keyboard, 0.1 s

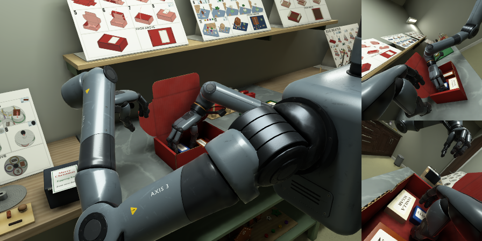R -19 528 891, -17 98 -12, -82 -21 -54, 59, tips 17 8 123, 27 84 125, 6 84 125, -13 40 66. L -151 352 769, 18 94 31, -50 35 -79, 45, tips 17 -16 124, 26 -78 125, 6 -78 125, -13 -40 67. Base. Camera 555, -2 42 91, 100 5 0

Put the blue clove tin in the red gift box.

R> r3 z5
